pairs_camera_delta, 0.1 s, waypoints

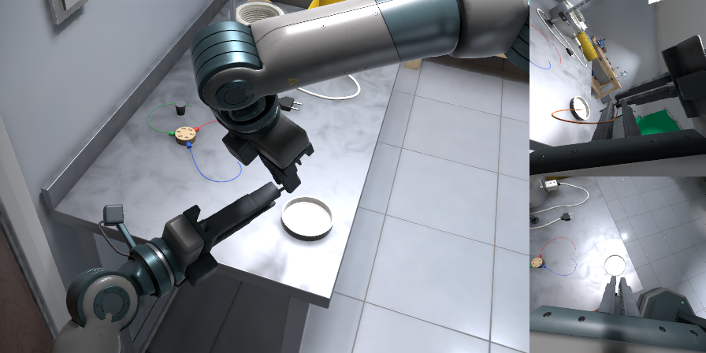R 31 3 772, 26 44 86, 67 56 -49, 10. L 3 29 763, 74 -45 50, 26 -49 -83, 17. Camera 717, 6 -70 -71

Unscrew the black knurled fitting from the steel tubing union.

R: position x=+0 y=+0 z=+0 rotation rx=-0.1 ry=-0.4 rz=-0.2 grip=-10 | L: position x=+0 y=+0 z=+0 rotation rx=+2.5 ry=-1.2 rz=+1.4
